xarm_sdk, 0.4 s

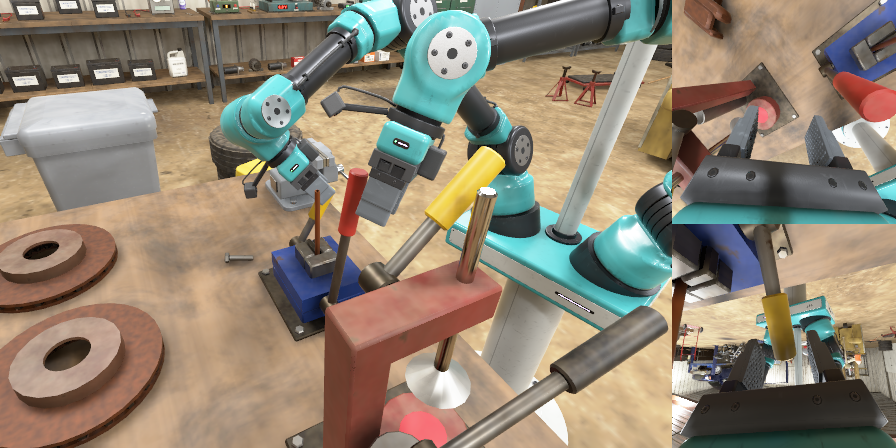R 580 -280 172, -57 37 -74, -42 -90 -12, 53. L 689 -24 296, 38 -5 -92, -82 -48 -31, 59. Camera 1022 272 562, -55 -62 -56, -76 65 3
right.set_servo_cartesian([579.6, -280.4, 171.7, -170.5, 41.6, -18.9])
right.set_gripper_position(477)
left.set_servo_cartesian([689.3, -23.8, 295.8, -161.4, -13.2, -64.0])
left.set_gripper_position(533)

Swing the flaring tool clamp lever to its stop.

right.set_servo_cartesian([570.2, -272.1, 138.8, -169.2, 44.6, -17.5])
right.set_gripper_position(432)
left.set_servo_cartesian([689.2, -23.8, 295.9, -161.4, -13.2, -64.0])
